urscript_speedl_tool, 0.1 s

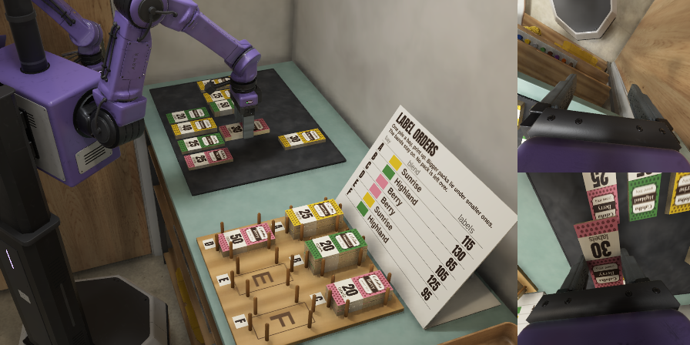R -40 866 1311, 0 100 0, -34 0 94, 57. L -494 897 1524, 0 100 0, -64 0 77, 94. Base. Camera 1831, 0 62 79, 100 0 0

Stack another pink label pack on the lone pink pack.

speedl(in_tool([0.033, -0.233, 0.002, 0.00, 0.00, 0.00]), a=5) # right
rq_move(128) # right
speedl(in_tool([0.000, 0.000, 0.000, 0.00, 0.00, 0.00]), a=5) # left
rq_move(0) # left
set_base([0.000, 0.000, 0.00])
